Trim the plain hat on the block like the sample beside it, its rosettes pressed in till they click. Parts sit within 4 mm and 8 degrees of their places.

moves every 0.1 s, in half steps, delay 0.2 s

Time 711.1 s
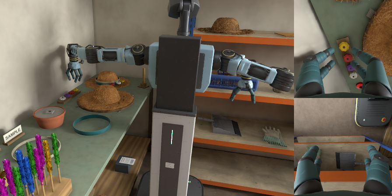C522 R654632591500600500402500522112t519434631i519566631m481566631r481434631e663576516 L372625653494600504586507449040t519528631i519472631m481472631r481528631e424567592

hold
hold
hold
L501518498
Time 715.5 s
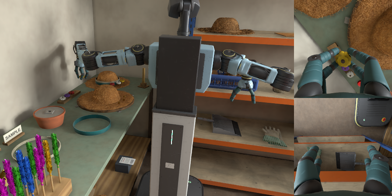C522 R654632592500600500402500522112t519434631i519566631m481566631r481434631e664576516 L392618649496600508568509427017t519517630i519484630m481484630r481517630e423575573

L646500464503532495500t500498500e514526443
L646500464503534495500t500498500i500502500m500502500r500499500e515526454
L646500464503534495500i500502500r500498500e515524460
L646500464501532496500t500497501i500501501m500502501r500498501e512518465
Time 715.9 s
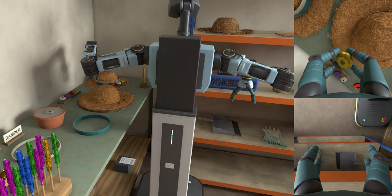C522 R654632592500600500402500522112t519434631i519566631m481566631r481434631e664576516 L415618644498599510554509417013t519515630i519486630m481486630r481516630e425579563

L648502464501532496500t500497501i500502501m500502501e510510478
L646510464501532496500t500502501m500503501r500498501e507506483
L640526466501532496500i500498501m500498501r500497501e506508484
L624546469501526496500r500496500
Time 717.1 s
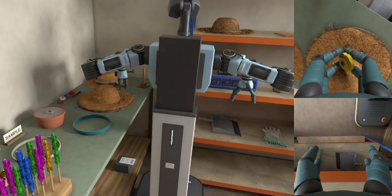C522 R654632592500600500402500522112t519434631i519566631m481566631r481434631e664576516 L462632632503599512526510404002t519510630i519492629m481493629r481510630e427581557

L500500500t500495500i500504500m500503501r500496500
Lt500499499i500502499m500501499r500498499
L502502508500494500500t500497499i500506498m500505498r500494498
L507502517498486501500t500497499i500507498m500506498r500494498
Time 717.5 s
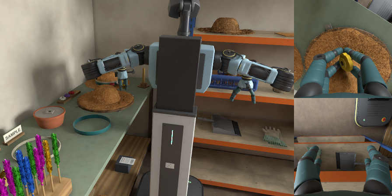C522 R654632592500600500402500522112t519434631i519566631m481566631r481434631e664576516 L462632632504599512526510404000t519507631i519493631m481494631r481508631e427581557

L512504532496474499500t500496499i500506498
L515506543496464499500m500505498
L520508552496456499500e478464586
L521508556496454499500r500494498e480450594
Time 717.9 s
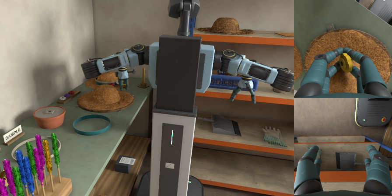C522 R654632591500600500402500522112t519434631i519566631m481566631r481434631e664576516 L463633635503599510534509406000t519507631i519494631m481495631r481507631e425579564

L524508558496452499500e486446598
L524508560496452499500e494450598
L524508560495452497500e501454594
L524508558495452497500
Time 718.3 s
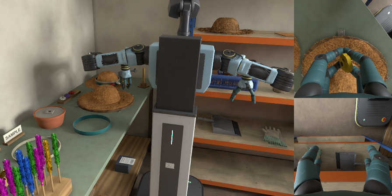C522 R654632592500600500402500522112t519434631i519566631m481566631r481434631e664576516 L467634644501600508557506418000t519506631i519494631m481494631r481507631e423571580

L524508558495450497500
L524508558496450499500
L524508560496452499500
L525510561498452499500
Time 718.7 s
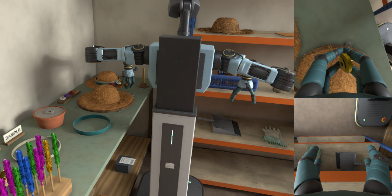C522 R654632592500600500402500522112t519434631i519566631m481566631r481434631e664576516 L470636654500600504577502437000t519506631i519494631m481494631r481507631e424565595

L524514558498452499500
L521518556498454499500
L519526549498464499500
L515536542498474499500
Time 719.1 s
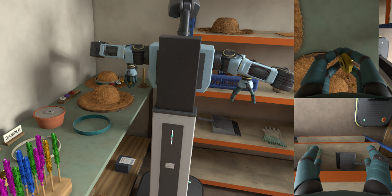C522 R654632592500600500402500522112t519434631i519566631m481566631r481434631e664576516 L474638664500600501592501460000t519506631i519494631m481494631r481507631e429561607

L509544531
L506546521500492500500
L503542510
L501534504r500495498
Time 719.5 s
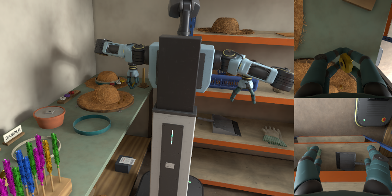C522 R654632592500600500402500522112t519434631i519566631m481566631r481434631e664576516 L477644671500600499596500473000t519506631i519494631m481494631r481507631e434560615

L500522500502500499500t500504500i500497500m500497500r500503500
Lt500518501i500482501m500482501r500518501
Lt500526500i500472500m500472500r500527500
Lt500526500i500472500m500473500r500528500
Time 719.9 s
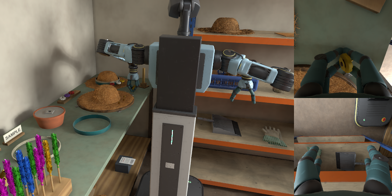C522 R654632592500600500402500522112t519434631i519566631m481566631r481434631e664576516 L477649672500600499597500474000t519508631i519493631m481493631r481508631e435561617

Lt500520498i500476498m500477498r500524498
Lt500507499i500483497m500484497r500517497
Lt500501500i500493499m500493499r500512498
Li500501500m500501500r500499500
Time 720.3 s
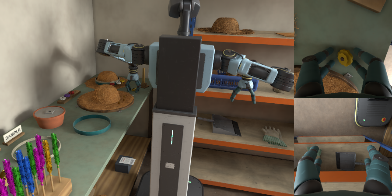C522 R654632592500600500402500522112t519434631i519566631m481566631r481434631e664576516 L477650672500600500597500474056t519537631i519464631m481465631r481536631e435561617

L499496498503506497500i500505501m500505501r500494501
L499494498505514494500t500499500i500505501
L498488499507526489500
L498486499508536485500
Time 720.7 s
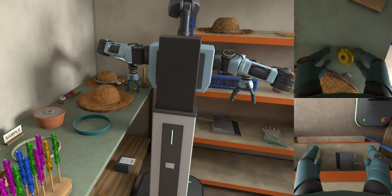C522 R654632592500600500402500522112t519434631i519566631m481566631r481434631e664576516 L477649672501600500596499473057t519536631i519462630m481463631r481538630e435561616

L498484499511542480500
L498482499511546480500
L498482499513546479500
L498482499513546479500
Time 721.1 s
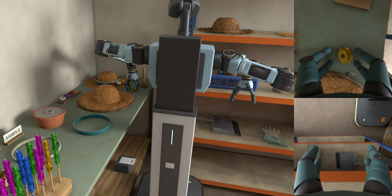C522 R654632592500600500402500522112t519434631i519566631m481566631r481434631e664576516 L477647672510599504589493455055t519535631i519465631m481465631r481536631e431562611

L497482497513546479500
L498482499513546479500
L498482499513546479500
L498484499511546480500
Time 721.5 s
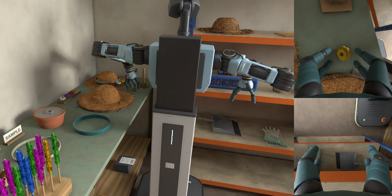C522 R654632592500600500402500522112t519434631i519566631m481566631r481434631e664576516 L477644672522597507573488433055t519535631i519465631m481465631r481536631e429563606

L496484499513548479500
L496484499513548479500
L494486500513546479500
L494486500513546479500
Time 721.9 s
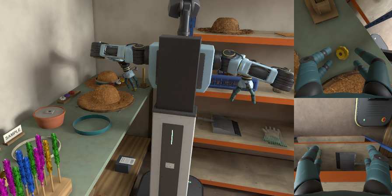C522 R654632592500600500402500522112t519434631i519566631m481566631r481434631e664576516 L477642672535594505551486415055t519535631i519465631m481465631r481536631e428564603

L492488500511546480500
L492488502511548480500
L490488503513548479500
L490490503513548479500
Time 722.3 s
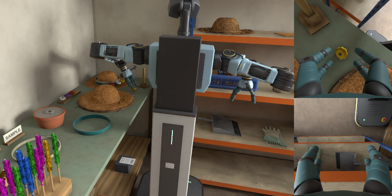C522 R654632592500600500402500522112t519434631i519566631m481566631r481434631e664576516 L476640672546589501526487404055t519535631i519465631m481465631r481536631e428564604

L488490502513546479500
L488492502513546479500
L487494504511542480500
L489494503511540482500
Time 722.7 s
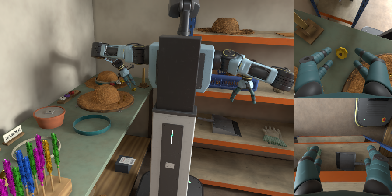C522 R654632592500600500402500522112t519434631i519566631m481566631r481434631e664576516 L474638672555583493499492400055t519535631i519465631m481465631r481536631e429564607

L490496503509530487500
L494498500505522490500
L496498499503512495500
hold
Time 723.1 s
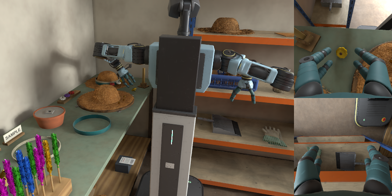C522 R654632592500600500402500522112t519434631i519566631m481566631r481434631e664576516 L473637673561578485478499402055t519535631i519465631m481465631r481536631e431565611

hold
hold
hold
hold
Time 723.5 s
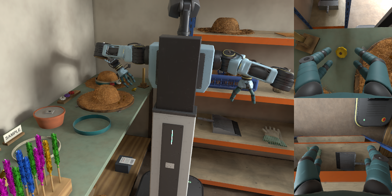C522 R654632592500600500402500522112t519434631i519566631m481566631r481434631e664576516 L472637673561577484474500403055t519535631i519465631m481465631r481536631e432565612

hold
hold
L499500498
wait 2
L503502497500508500500
L510506497500516500500
L516510499500530500500e526496536
L523514499502540499500
L527516500502546499500
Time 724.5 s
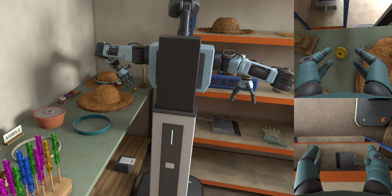C522 R654632592500600500402500522112t519434631i519566631m481566631r481434631e664576516 L473638673560577479467500405055t519535631i519465631m481465631r481536631e434565614

L527518498501548502500
L524516497501542502500
L520514496501534502500
L517514495500522500500
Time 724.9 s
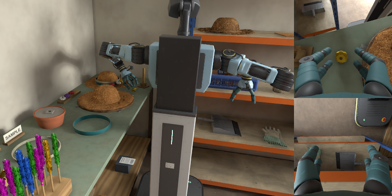C522 R654632592500600500402500522112t519434631i519566631m481566631r481434631e664576516 L477641673553577465445500417055t519535631i519465631m481465631r481536631e440566623

L514518492
L514520490
L514518490
L510512491
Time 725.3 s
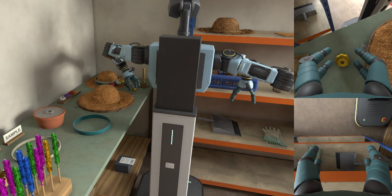C522 R654632592500600500402500522112t519434631i519566631m481566631r481434631e664576516 L480644672549577460437500422055t519535631i519465631m481465631r481536631e443568625

hold
hold
L499500498t500495500i500505500m500505500r500494500
Lr500490500
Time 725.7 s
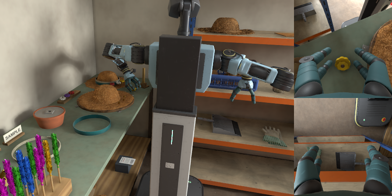C522 R654632592500600500402500522112t519434631i519566631m481566631r481434631e664576516 L481646671549577460437500422055t519535631i519465631m481465631r481536631e443568625

Lt500495500i500505500m500505500r500495500
Lt500495500i500505500m500505500r500495500
Lt500495500i500505500m500505500r500496500
Lt500498500i500502500m500502500r500499500
Lt500497499i500506499m500505499r500494499
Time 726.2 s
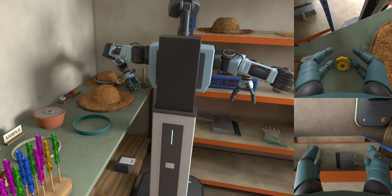C522 R654632592500600500402500522112t519434631i519566631m481566631r481434631e664576516 L481646671549577460437500422043t519529631i519470631m481471631r481529631e443568625

Lt500497499m500505499
L499498498502500501500i500505499r500494499
L499496498504500505500t500498500m500505499
L501490498509500510500
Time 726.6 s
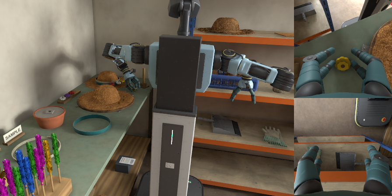C522 R654632592500600500402500522112t519434631i519566631m481566631r481434631e664576516 L481646671549577460437500422034t519525630i519475630m481473631r481526631e443568625

L501482498514500519500t500501501i500498501m500502501r500500501
L501474498522500525500
L503468495526500532500
L505464494529500533500m500502500r500499500
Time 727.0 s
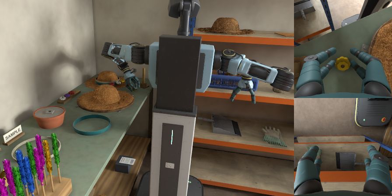C522 R654632592500600500402500522112t519434631i519566631m481566631r481434631e664576516 L481644671544583464437500423032t519525631i519476630m481473631r481526631e440565622

Re501502502 L506464494529500535500e476468470
L508464493529500535500m500502499
L508466493529500535500r500498499
L508466493527500534500m500502499
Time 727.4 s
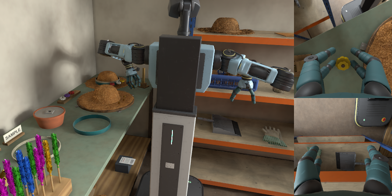C522 R654632592500600500402500522112t519434631i519566631m481566631r481434631e664576516 L481639670527594478437500422034t519525631i519475631m481474632r481527632e435560617

L508470493526500532500
L506474494523500527500m500502500r500498499
L506480494519500521500
L505486496513500515500r500497500
